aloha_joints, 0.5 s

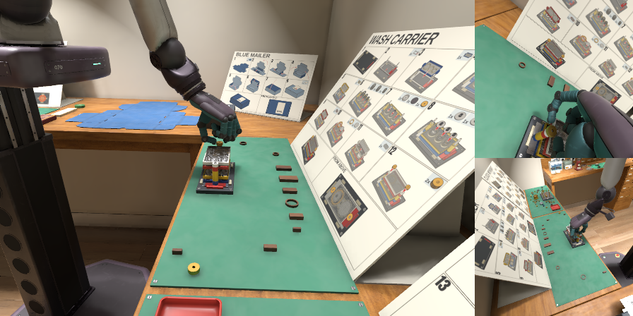R joints 15 52 21 120 19 -28 -33, 503 56 950, -1 0 -100, 99 12 -1, 4, tips 7 33 106, 29 60 109, 7 44 72, -10 41 65, -22 40 58. Torso joints 855. Base. Camera 690 -547 1186, -21 89 -39, 97 24 3
[0.259, 0.902, 0.372, 2.091, 0.324, -0.480, -0.573, 0.05, 0.007, 0.033, 0.106, 0.029, 0.060, 0.109, 0.007, 0.044, 0.072, -0.010, 0.041, 0.065, -0.022, 0.040, 0.058, 0.855, 0.000, 0.000, 0.000]

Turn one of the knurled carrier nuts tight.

[0.259, 0.902, 0.372, 2.091, 0.324, -0.480, -0.573, 0.00, 0.014, 0.039, 0.105, 0.023, 0.052, 0.106, 0.007, 0.044, 0.072, -0.010, 0.041, 0.064, -0.021, 0.040, 0.058, 0.855, 0.000, 0.000, 0.000]
